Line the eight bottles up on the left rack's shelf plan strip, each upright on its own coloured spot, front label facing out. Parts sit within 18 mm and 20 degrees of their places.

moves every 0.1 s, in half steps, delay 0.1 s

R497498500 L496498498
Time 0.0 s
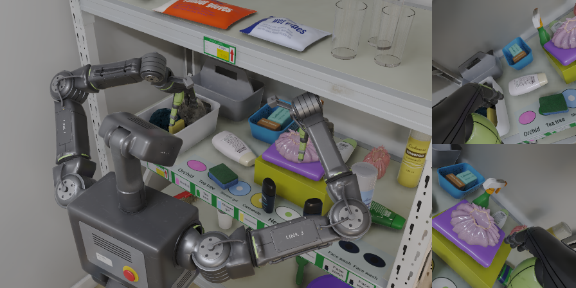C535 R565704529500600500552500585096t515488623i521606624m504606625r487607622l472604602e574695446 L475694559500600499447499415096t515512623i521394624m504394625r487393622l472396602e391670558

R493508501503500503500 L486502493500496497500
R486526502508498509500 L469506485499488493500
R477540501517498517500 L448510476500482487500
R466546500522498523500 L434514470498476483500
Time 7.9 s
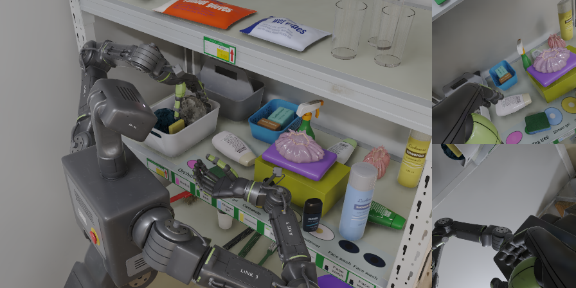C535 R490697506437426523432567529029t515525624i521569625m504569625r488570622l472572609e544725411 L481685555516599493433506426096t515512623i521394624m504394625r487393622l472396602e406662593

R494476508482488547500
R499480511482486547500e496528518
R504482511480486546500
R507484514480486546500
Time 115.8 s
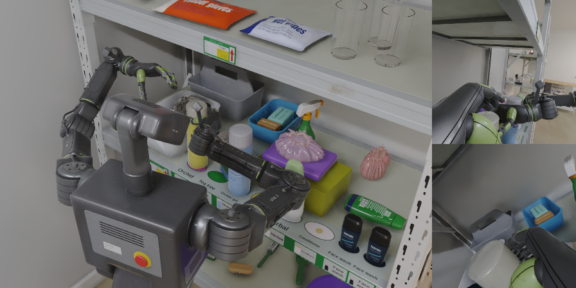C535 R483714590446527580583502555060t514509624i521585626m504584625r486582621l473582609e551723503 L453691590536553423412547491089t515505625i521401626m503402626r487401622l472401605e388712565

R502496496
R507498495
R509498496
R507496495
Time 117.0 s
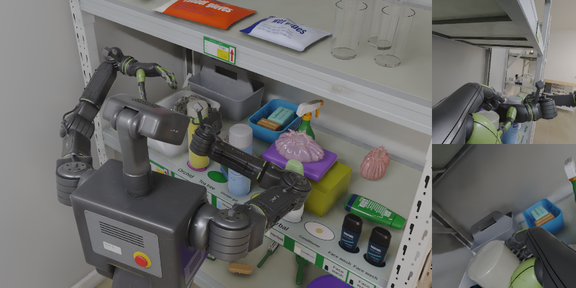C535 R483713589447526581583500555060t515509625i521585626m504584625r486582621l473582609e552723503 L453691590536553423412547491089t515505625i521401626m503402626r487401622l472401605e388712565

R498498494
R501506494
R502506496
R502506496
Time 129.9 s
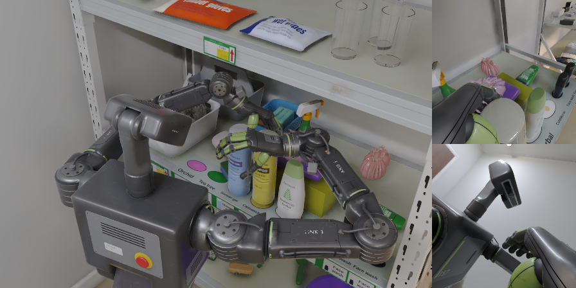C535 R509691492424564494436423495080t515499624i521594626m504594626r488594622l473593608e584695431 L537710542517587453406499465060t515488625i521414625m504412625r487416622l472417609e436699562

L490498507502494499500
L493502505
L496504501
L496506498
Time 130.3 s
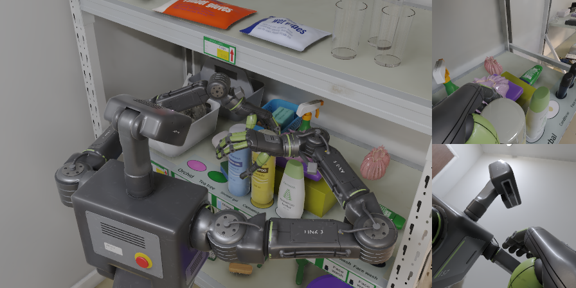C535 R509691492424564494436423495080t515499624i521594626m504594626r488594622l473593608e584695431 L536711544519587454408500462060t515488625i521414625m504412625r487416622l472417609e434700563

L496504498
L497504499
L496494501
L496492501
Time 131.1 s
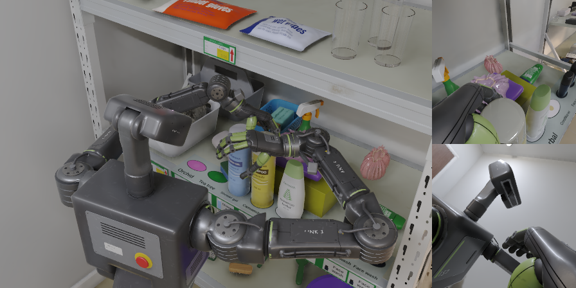C535 R509691492424564494436423495080t515499624i521594626m504594626r488594622l473593608e584695431 L537713544519587454408500462060t515488625i521414625m504412625r487416622l472417609e434701563

L496498498t503473496i499515499m500510499r501503500
L496496498t501494500i500504500m500502500r500501500
Lt500501500i500498500m500498500r500498500l500498500
Lt500503500i500496500m500496500r500496500l500496500
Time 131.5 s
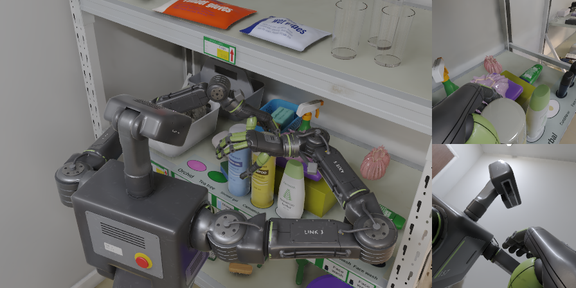C535 R509691492424564494436423494080t515499624i521594626m504594626r488594622l473593608e584695431 L537713543519587454408500462062t515491625i521414625m504412625r487416622l472417609e434701563

Lt500507499i500493500m500493500r500493500l500493499
Lt500516499i500486500m500488500r500489500l500489497
Lt500513499i500491500m500494500r500492500
Lt500505500i500500499m500501500
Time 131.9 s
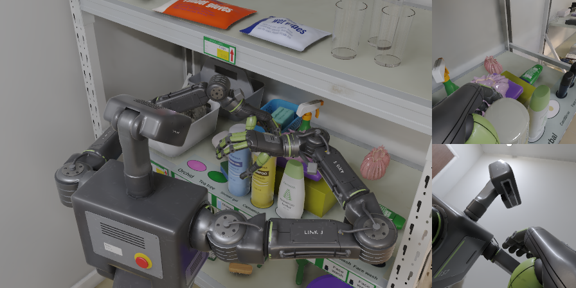C535 R509691492424564494436423494080t515499624i521594626m504594626r488594622l473593608e584695431 L536712544519587454408500462086t515502624i521401626m504401626r487406622l472406607e434701563

Lt500498500i500505500
Lm500503500
Lt500498500
hold
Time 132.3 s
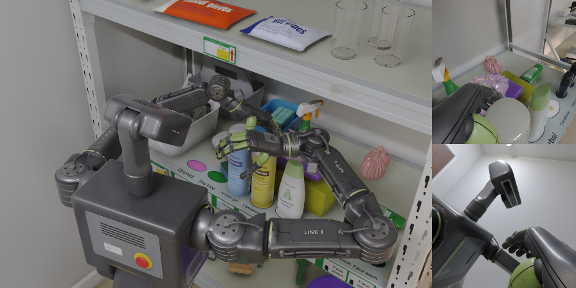C535 R509691492424564494436423495080t515499624i521594626m504594626r488594622l473593608e584695431 L537712544519587454408500462083t516503624i521404626m504404625r487404622l472403606e434701563

hold
hold
L503482486
L506464474
L510450462
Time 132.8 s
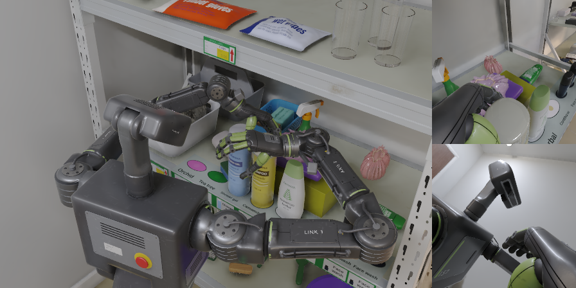C535 R509691492424564494436423495080t515499624i521594626m504594626r488594622l473593608e584695431 L537711543519587454408500462082t516502624i521405626m504404625r487404622l472403606e434700563

L513446459501500497500t499505500i500494500m500494500r500494500l500495498
L521452488503500486500t500510499i500490499m500489500r500489500l500492496
L527464525505498475500i500492498
L522476557511494473500
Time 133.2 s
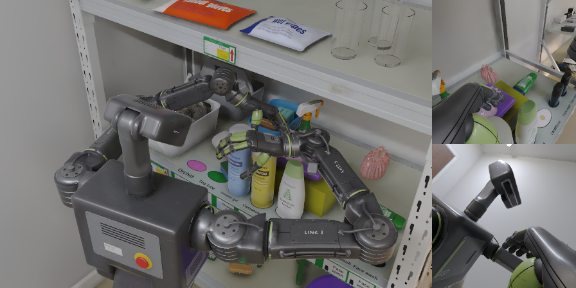C535 R509691492424564494436423494080t515499624i521594626m504594626r488594622l473593608e584695431 L542700538525586455408506462096t515510624i521396625m504396626r487396622l472397603e439696561

L512482571516492477500
L502488574518492483500
L497496570519492489500e487498506
L492506571518492495500e485500506
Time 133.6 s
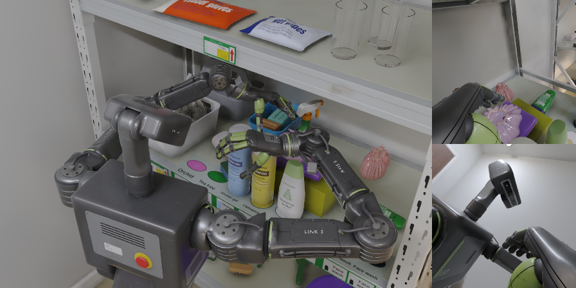C535 R509691492424564494436423495080t515499624i521594626m504594626r488594622l473593608e584695431 L545697551538585465412523459096t515512623i521399626m504394625r487393622l472396602e437697562

L489516573517492500500e483502504
L481534576515490504500
L474546578513490508500
L465556577511490512500
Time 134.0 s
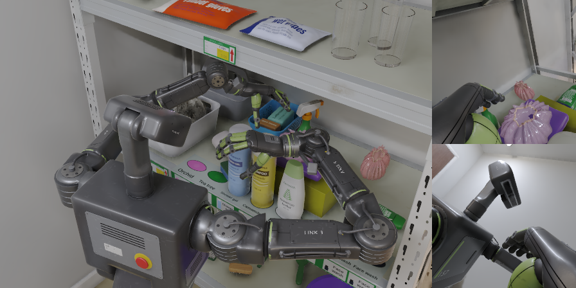C535 R509691492424564494436423495080t515499624i521594626m504594626r488594622l473593608e584695431 L543703570540589480415529456096t515512623i521399626m504394625r487393622l472396602e432698564

L462564572508492516500
L457566565507492517500
L457566561505492518500
L454568560502490518500
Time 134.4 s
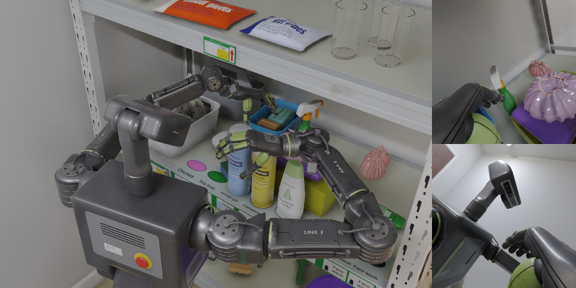C535 R509691492424564494436423495080t515499624i521594626m504594626r488594622l473593608e584695431 L535717586530594487414521453096t515512623i521399626m504394625r487393622l472396602e428703565

L452568557501490519500
L449570557501490519500
L448568555501490519500e489512502
L449564549502492518500e489510502
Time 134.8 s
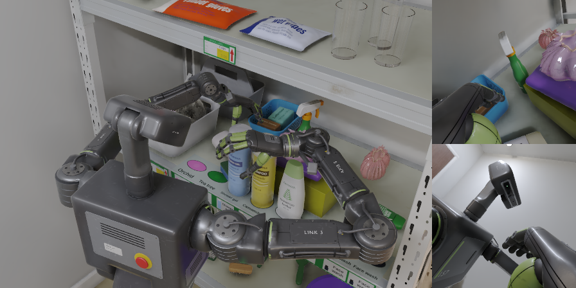C535 R509691492424564494436423495080t515499624i521594626m504594626r488594622l473593608e584695431 L526731597519598490416511448096t515512623i521399626m504394625r487393622l472396602e426706566

L453556542501492516500e494508502
L462546533499494513500
L471530525501496509500
L482518512501496504500
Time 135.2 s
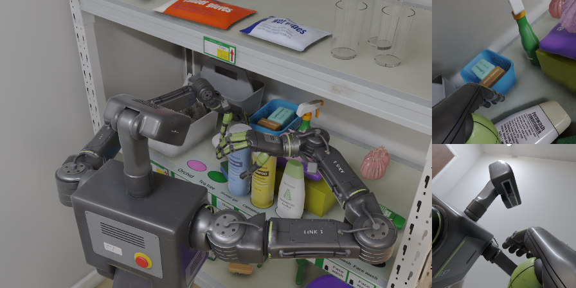C535 R509691492424564494436423495080t515499624i521594626m504594626r488594622l473593608e584695431 L516745607508599490418501443096t515512623i521399626m504394625r487393622l472396602e423708566

L491504504501498502500
hold
hold
hold
hold
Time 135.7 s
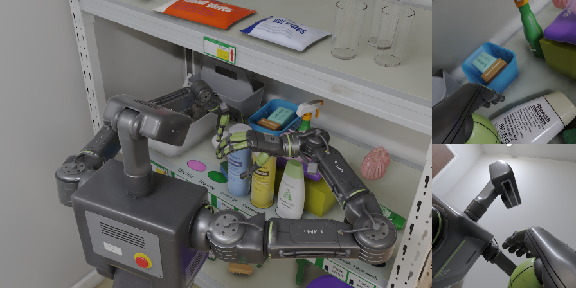C535 R509691492424564494436423495080t515499624i521594626m504594626r488594622l473593608e584695431 L515746609506599491419500442096t515512623i521399626m504394625r487393622l472396602e423709566

L499498498
hold
L499498498
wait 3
L499514496
L501532494
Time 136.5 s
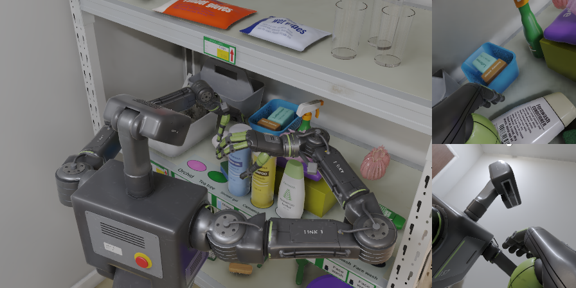C535 R509691492424564494436423495080t515499624i521594626m504594626r488594622l473593608e584695431 L515747609506599491419500442096t515512623i521399626m504394625r487393622l472396602e423709566

L503546493
L504546495
L501542494
L499532496t500499500i500498499r501502500l500501501
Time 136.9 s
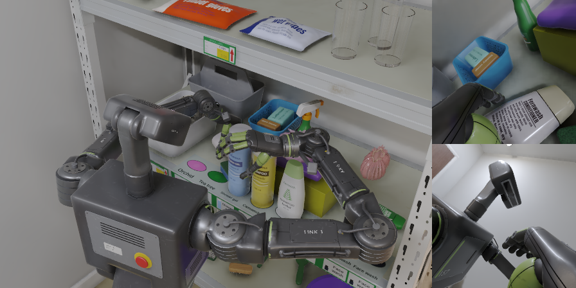C535 R509691492424564494436423495080t515499624i521594626m504594626r488594622l473593608e584695431 L516757608506599491419500442096t515512623i521399626m504394625r487393622l472396602e424714565

L498520497t500492502i500502500m500503500
L498510497t500499500i500497499m500502500r500501500
L496508498i500496499
Li500495498
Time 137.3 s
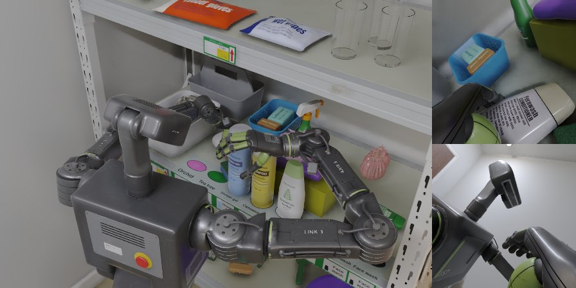C535 R509691492424564494436423495080t515499624i521594626m504594626r488594622l473593608e584695431 L517760607506599491419500442096t516508624i521399626m504396625r488395622l472397603e424716565

Li500496499
Lt500491501i500504500m500506500r500505500l500503502
Lt499484501i500515501m500512500r500512500l500507504
Lt499485501i500515501m500512500r500511500l500507504
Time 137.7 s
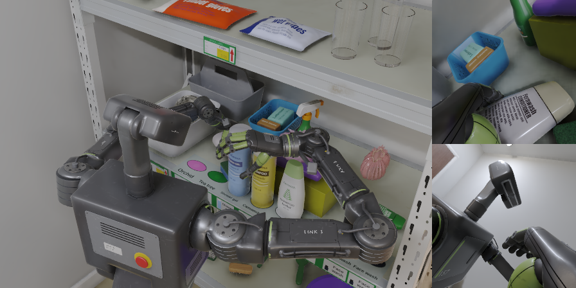C535 R509691492424564494436423494080t515499624i521594626m504594626r488594622l473593608e584695431 L516761607506599491419500442086t515503624i521402625m504401625r487400622l472400605e424716565

Lt500498500i500502500m500499500r501500500l500505502
Lt500479501i499506501m500502500r500502500l500501500
Lt501460498i499516502m500507500r500504501l500502501
L496496498t501447492i499525501m500513499r500507501
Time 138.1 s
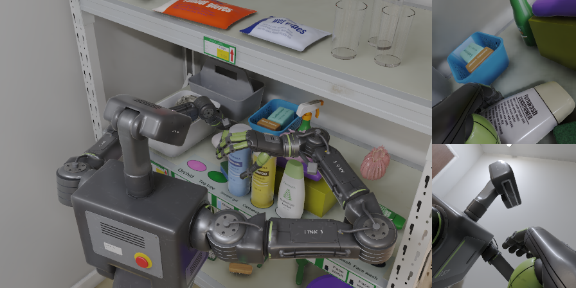C535 R509691492424564494436423495080t515499624i521594626m504594626r488594622l473593608e584695431 L516761607506599491419500442083t517501624i521403625m504402625r487402621l472404607e424716565

L497490499t500449492i500526501m501513500r501508501l501503501
L497484499t500450491i500529500m501516499r501508501l501502501
L499472498t499450491
L498464497l501500500
